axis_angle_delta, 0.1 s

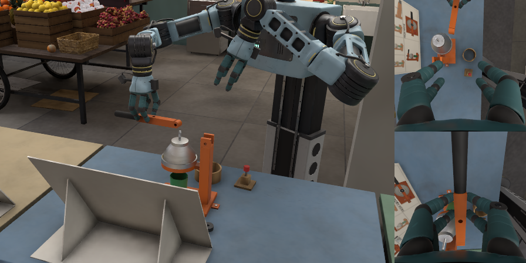R 522 -152 231, 0 8 -100, -94 -35 -3, 15, tips 19 -15 130, 19 16 130, -19 16 130, -19 -16 130. L 386 66 380, 15 -33 -93, -87 -49 3, 61, tips 19 39 131, 19 -38 131, -19 -39 131, -19 39 131. Base. Camera 1237 859 719, -63 -67 -40, -74 67 3

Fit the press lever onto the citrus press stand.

right position: 0.5 7.4 4.3; rotation: -0.23 -0.07 0.97 5.2; gripper: 0.1; thumb: 0.0 2.2 -1.1; index: 0.0 -3.5 -2.2; middle: 0.0 -3.5 -2.1; ring: 0.0 3.4 -2.0
left position: -0.7 1.7 1.8; rotation: 0.94 0.33 -0.01 3.9; gripper: 6.1; thumb: 0.0 0.0 0.0; index: 0.0 0.0 0.0; middle: 0.0 -0.1 0.0; ring: 0.0 0.0 0.0
base: 0.0 0.0 0.0
